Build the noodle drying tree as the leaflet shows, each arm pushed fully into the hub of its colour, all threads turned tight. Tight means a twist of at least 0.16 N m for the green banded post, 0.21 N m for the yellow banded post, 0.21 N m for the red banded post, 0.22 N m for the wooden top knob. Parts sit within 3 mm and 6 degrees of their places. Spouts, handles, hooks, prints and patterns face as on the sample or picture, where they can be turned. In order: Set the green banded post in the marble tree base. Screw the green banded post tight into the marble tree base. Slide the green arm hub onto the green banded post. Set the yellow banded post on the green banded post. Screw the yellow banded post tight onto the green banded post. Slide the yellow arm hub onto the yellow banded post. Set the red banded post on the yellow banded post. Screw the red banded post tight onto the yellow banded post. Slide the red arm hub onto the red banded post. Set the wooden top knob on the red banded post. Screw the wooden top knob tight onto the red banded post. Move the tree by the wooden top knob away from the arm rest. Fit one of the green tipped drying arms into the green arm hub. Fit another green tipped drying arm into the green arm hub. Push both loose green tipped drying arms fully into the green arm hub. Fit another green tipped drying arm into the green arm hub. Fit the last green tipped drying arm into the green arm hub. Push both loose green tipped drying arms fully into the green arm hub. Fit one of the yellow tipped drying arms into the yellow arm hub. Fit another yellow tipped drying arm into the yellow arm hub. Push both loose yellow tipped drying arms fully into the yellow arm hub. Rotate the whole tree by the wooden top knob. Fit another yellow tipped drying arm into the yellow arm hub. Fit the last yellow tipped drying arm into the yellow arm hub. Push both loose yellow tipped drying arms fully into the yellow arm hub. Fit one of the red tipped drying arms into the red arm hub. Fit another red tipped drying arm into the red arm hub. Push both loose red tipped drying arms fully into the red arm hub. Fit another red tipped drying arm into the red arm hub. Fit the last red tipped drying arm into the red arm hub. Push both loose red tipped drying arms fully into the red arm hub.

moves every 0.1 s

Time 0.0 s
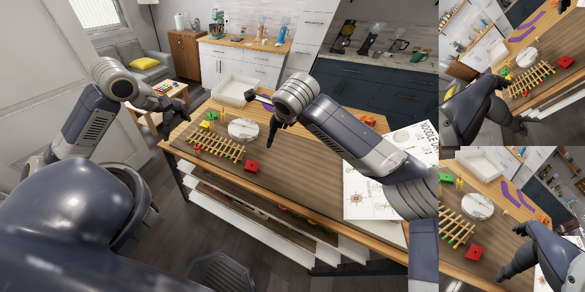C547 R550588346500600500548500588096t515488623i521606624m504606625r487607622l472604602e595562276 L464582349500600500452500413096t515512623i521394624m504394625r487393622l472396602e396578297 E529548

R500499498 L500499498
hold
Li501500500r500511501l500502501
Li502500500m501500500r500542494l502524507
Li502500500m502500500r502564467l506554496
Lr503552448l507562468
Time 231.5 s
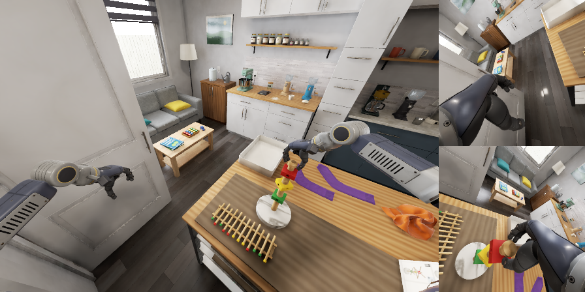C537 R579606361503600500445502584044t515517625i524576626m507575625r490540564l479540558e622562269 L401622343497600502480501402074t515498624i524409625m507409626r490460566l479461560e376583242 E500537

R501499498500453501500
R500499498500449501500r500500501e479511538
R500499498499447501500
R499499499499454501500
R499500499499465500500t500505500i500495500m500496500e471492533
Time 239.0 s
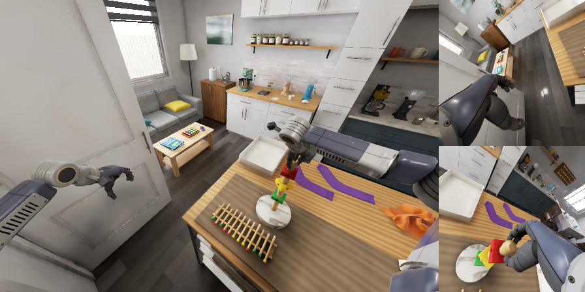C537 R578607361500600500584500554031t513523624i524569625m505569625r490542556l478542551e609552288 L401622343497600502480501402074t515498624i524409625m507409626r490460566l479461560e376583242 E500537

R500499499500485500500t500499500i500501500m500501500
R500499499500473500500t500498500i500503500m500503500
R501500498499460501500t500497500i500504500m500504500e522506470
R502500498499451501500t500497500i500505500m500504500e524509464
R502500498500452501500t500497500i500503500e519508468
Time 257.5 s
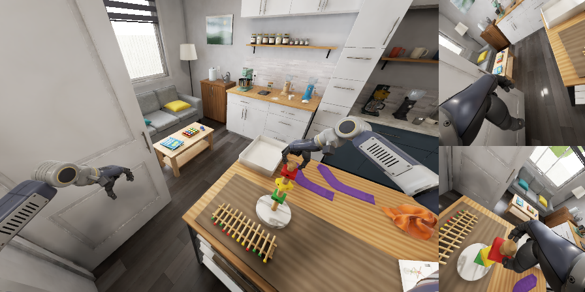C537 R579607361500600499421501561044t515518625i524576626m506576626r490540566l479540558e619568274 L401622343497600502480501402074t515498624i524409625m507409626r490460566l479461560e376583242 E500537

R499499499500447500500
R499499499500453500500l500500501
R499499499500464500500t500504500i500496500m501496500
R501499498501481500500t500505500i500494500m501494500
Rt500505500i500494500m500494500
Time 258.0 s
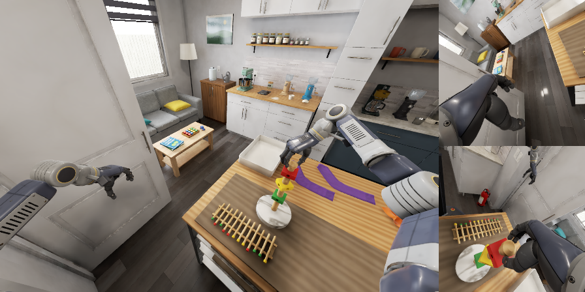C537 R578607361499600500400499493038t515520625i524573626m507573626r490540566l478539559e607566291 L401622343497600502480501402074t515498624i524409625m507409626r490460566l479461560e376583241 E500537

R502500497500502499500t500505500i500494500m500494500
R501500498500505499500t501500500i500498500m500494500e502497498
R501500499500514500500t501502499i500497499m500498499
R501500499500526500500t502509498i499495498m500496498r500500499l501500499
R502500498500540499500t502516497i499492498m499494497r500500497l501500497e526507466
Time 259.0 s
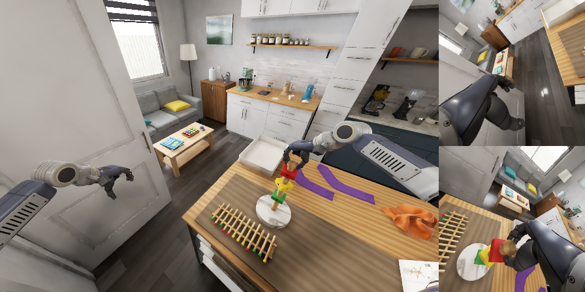C536 R579607361500600500450501587031t514523624i524570625m506569625r490540562l479540555e622560268 L400622343497600502480501402074t515498624i524409625m507409626r490460566l479461560e376583242 E500537

R499499499500540500500m500492498r500500497l500500498e498465498
R499499499500540500500e496477505
R499499499500541500500i498491498r500501497l500501498e494502515
R499499499500542500500
R499500499500547500500
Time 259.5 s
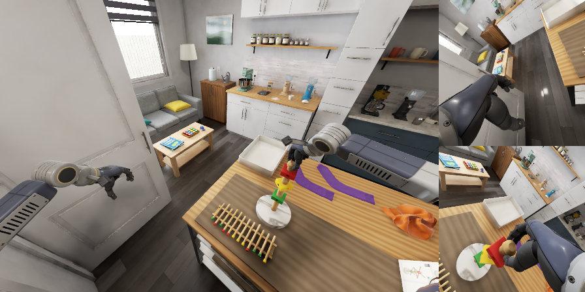C537 R579607361500600499524501597031t514523624i524569625m506568625r490540558l478540552e620553272 L400623343497600502480501402074t515498624i524409625m507409626r490460566l479461560e376583242 E500537

R499500499500553500500t503516496r500501499l500501499
R499499500501548500500e473493538
R499499500500537499500
R500499499500522500500t504517496i499492498r500501499
R500499499500509500500
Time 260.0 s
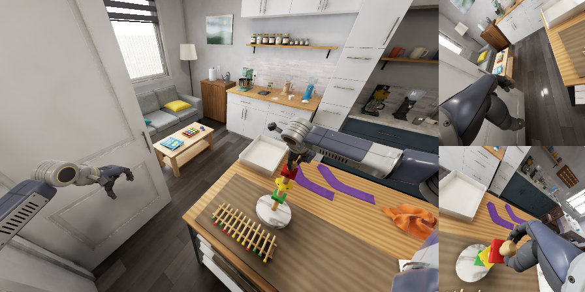C537 R579607361500600500583500555031t513522624i524569625m506568625r490541557l478541551e610550287 L401622343497600502480501402074t515498624i524409625m507409626r490460566l479461560e376583242 E500537

hold
hold
R500499500499499500500t505514497i499493499m500494498r499501500
R500499500499495500500t502506499i499497499m500497499r500501500
R500499500500485500500t499500500i500501500m500501500r500499500
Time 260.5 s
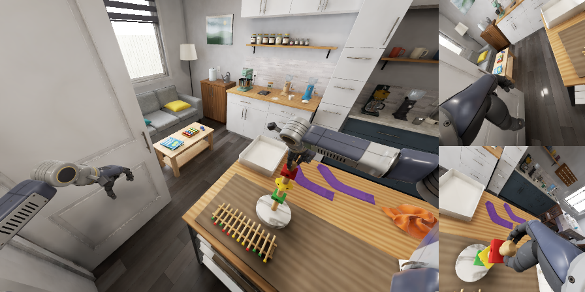C536 R579607361501600500583500555031t513522624i524569625m506568625r490542556l478541551e609550288 L401622343497600502480501402074t515498624i524409625m507409626r490460566l479461560e376583242 E500537

R500500500500473501500t499498500i500502500m500502500r500499500e516500480
R500500499500460501500t499498500i500503500m500503500
R501500497500451500500t500497500i500505500m500504500e524508464
R501499497500451500500t501496500i500505500m500506500r500500503l500499501e520506466
R501499498500456501500t501498500r500499504l501498505
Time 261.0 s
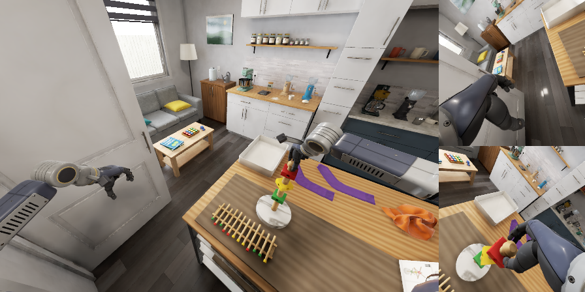C537 R578607361501600499523500597041t513518624i524574625m506574626r490541557l478541551e620552272 L401622343497600502480501402074t515498624i524409625m507409626r490460566l479461560e376583242 E500537

R501499499500459501500t502500500
R500500499500460501500r500499506l500499503e505523492
R500500500501459500500l500500502
R501500499501458500500r500500504l500500502
R501500498500456500500r500500502e492517517
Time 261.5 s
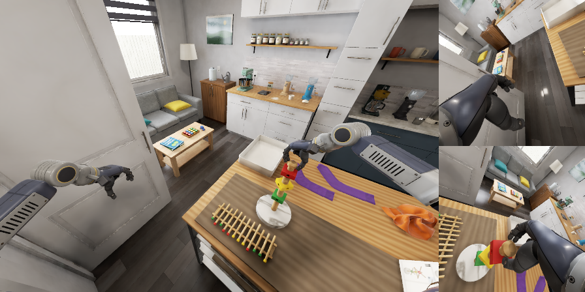C537 R579607361500600500455500589043t515518624i524575625m506576626r490540564l478539557e622564268 L401622343497600502480501402074t515498624i524409625m507409626r490460566l479461560e376583242 E500537

R500500498500455500500l500500502
R500499499500451500500r500500501e480505536
R500500499500446500500
R499499499501452500500l501500501
R499499499500463500500t500503500i500497500m500497500e471490534
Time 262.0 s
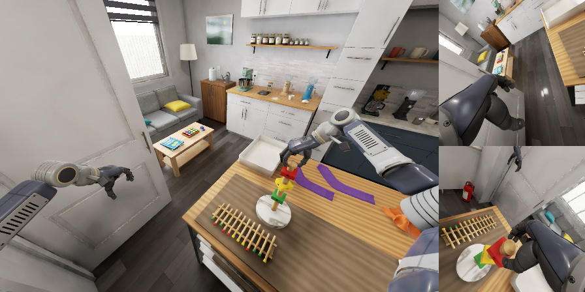C537 R579607361500600500402500519043t515518624i524575625m506576626r490540566l478539559e611567287 L400622343497600502480501402074t515498624i524409625m507409626r490460566l479461560e376583242 E500537

R500498498500479499500t500505500i500495500m500494500
Rt500505500i500495500
R502500497500501499500t500505500i500495500m500494500
R502500498500505500500t500499500i500495500m500494500
R501500499500514500500i500499500m500497500
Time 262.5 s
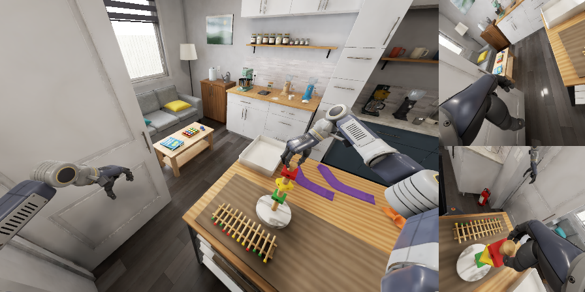C537 R579607361500600500400500496034t514521625i524570626m506569626r490540566l479539559e607565291 L401622343497600502480502402074t515498624i524409625m507409626r490460566l479461560e376583242 E500537

R501500499500525500500t501506499i499497499m500497499
R501500498500538500500t501513497i499495498m500495497r500500497l500500498e526504466
R502500498501550499500t502518496i499492498m500493497
R501499498501552500500r500500497l501500497e524492460
R500499498501548501500t503515497i499491498m500493497r500500497e517481469
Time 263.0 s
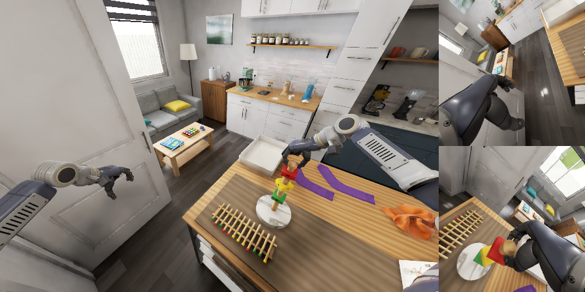C537 R579607361501600499417501556031t514523624i524570625m506568625r490540564l479539558e620565273 L401622343497600502480501402074t515498624i524409625m507409626r490460566l479461560e376583242 E500537

R499499498501545500500r500500497l501501498
R499499499501542500500r500500497l500500498e504467487
R499499499501539500500
R499499498500538500500m500493498r500500497l500500498e494473505
R499499498500539500500e494495512
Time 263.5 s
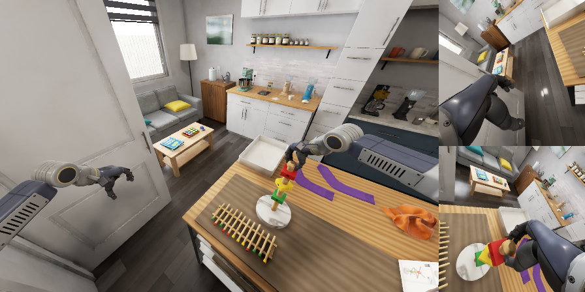C537 R579607361501600499490501600031t513523624i524570625m506568625r490540560l479540554e621549268 L401623343497600502480501402074t515498624i524409625m507409626r490460566l479461560e376583242 E500537

R499499499501540500500e493519521
R499499500501544500500t504515497r500501498l500501498e488522530
R499499500500551500500
R499499500500550500500e474497540
R498499500500541499500r499501499l500501499e474488533
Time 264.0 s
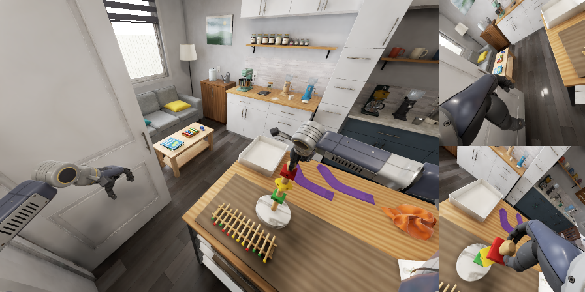C536 R579608361499600500569501573031t513523624i524569625m506567625r491541557l479541552e614554283 L400623343497600502480501402074t515498624i524409625m507409626r490460566l479461560e376583242 E500537

R499499500500527499500
R499499500500512499500
Rt506516496r500502499
hold
hold
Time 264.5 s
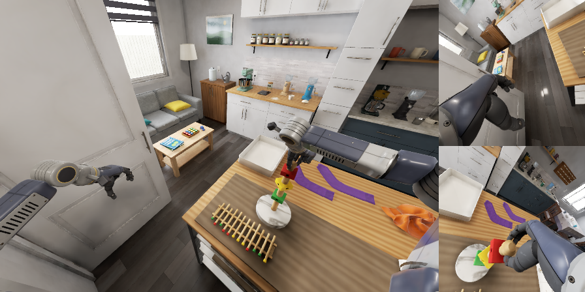C536 R579607361501600500584500554031t513523624i524569625m506568625r490543556l478542551e609551289 L401622343497600502480502402074t515498624i524409625m507409626r490460566l479461560e376583242 E500537

R499499500500498500500t503508499i499496499m500497499r499500500
R499499501500495500500t499500500i500499500m500501500r500499500
R499499501500485501500t499498500i500501500m500502500
R499499500500472501500t499498500i500503500m500503500e516500480
R501500498500460500500t500497500i500505500m500503500
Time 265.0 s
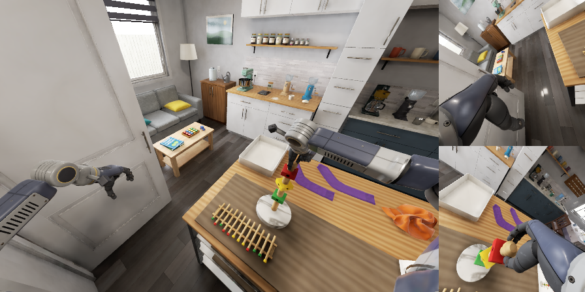C537 R579607361500600500570500572035t512520624i524570625m506570625r490542556l478542551e613552283 L401623343497600502480501402074t515498624i524409625m507409626r490460566l479461560e376583242 E500537

R501500497500451500500t501496500i500505500m500506500r500499502l500499501e524505463
R501500497500452501500t502497500m500505500r500499503l501497503e519505467
R501498498500456501500t502499500r500499507l501498505
R501499500500459500500i500501500r500499506
R501500500501459500500t501501500l500500502
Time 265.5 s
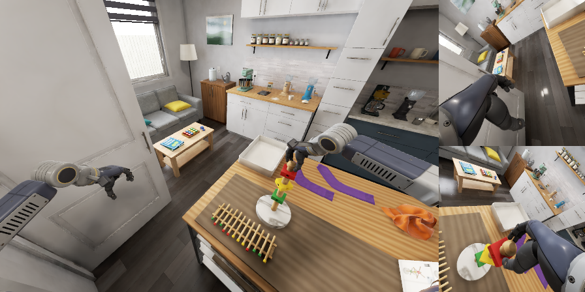C536 R578607361501600499492501600044t514517624i524575625m506576625r490540562l479539555e622557269 L400623343497600502480502402074t515498624i524409625m507409626r490460566l479461560e376583242 E500537

R500500500501459501500r500500502l500500502e501524499
R500499499500459500500r500500502
R501499498500457500500r500500502e492514517
R500500498500454500500r500500502l500500502
R500500499500450500500e480505535
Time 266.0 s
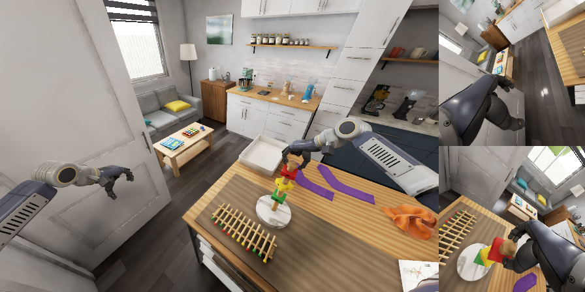C537 R579607361500600499422501563043t515518624i524576625m506576625r490540565l478539558e619567274 L401623343497600502480501402074t515498624i524409625m507409626r490460566l479461560e376583242 E500537

R499500499500446500500
R499499499501452500500l501500501
R499499499501463500500t500502500i500498500m500497500
R501499498500479500500t500505500i500496500m500495500
R501499497500494499500i500496500m500495500
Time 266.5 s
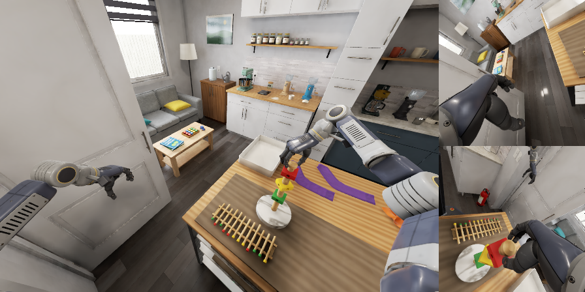C537 R578607361499600500400499493040t515519624i524574625m506574625r490540566l479539559e607566291 L401623343497600502480501402074t515498624i524409625m507409626r490460566l479461560e376583241 E500537

R501499497500502499500t500504500i500495500m500495500
R501499498500504500500t500501500i500496500m500495500
R501500498500513500500t500499500i500495500m500495500e510499489
R501500499500525499500t501504499i499499500m500498499
R502500499500539499500t502512498i499497499m500497498r500500498l500500498
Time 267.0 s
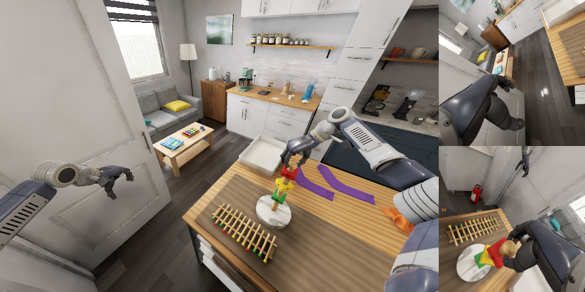C537 R578607361501600499401501513034t514520624i524569626m506569626r490540566l479539559e611566286 L401623343497600502480501402074t515498624i524409625m507409626r490460566l479461560e376583242 E500537

R502500498501550500500t502518496i499495498m500495497r500500497e528503460
R501499498501552501500i499493498m500494498l501500497e524493461
R500499498501548501500i499491498m500493498r500500497e517481469
R499499498501545500500r500500497l501501497
R499499499501542500500e504468488
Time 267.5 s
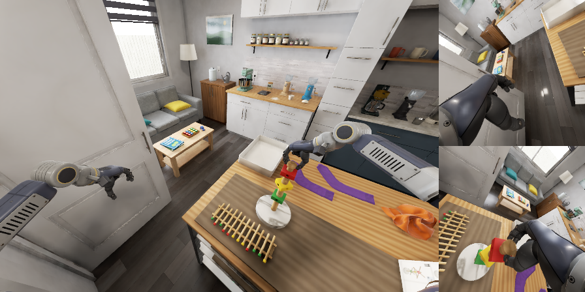C536 R579608361501600499449501586031t514524624i524570625m506569625r490540562l480539556e622560268 L400622343497600502480501402074t515498624i524409625m507409626r490460566l479461560e376583242 E500537

R499499499500540500500r500500497l500500498
R499499499500540501500l500500498e495476505
R499499499501540501500t503515497r500501497l500500498e493501515
R499499499500542500500e493524522
R499499500500547500500
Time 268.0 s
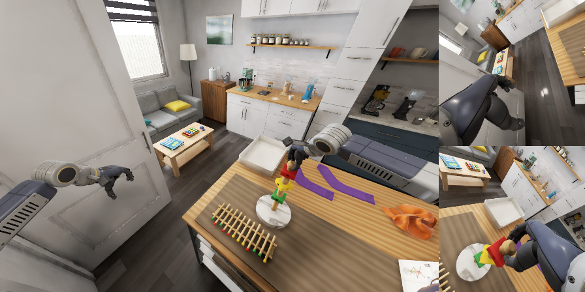C536 R579608361500600499522500597031t513524624i524570625m506569625r491541558l479540553e620555272 L401622343497600502480501402074t515498624i524409625m507409626r490460566l479461560e376583242 E500537

R499499500500553500500t504515497r499501498l500501499
R499499500500549500500
R499499500500539499500e476493531
R499499500500524499500
R500499500500510500500t506516496r500502499l500501499
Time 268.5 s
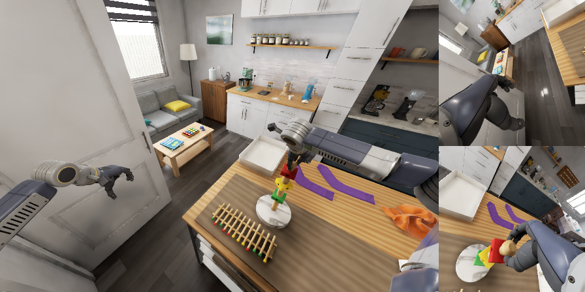C536 R579607361501600500582499558031t513523624i524569625m506568625r490542556l479541551e610553288 L401622343497600502480501402074t515498624i524409625m507409626r490460566l479461560e376583242 E500537

hold
hold
R500499500499499500500t505514497i498494499
R499499500499495500500t502507499i499497499m500497499
R499499500500486500500t499500500i501500500m500501500
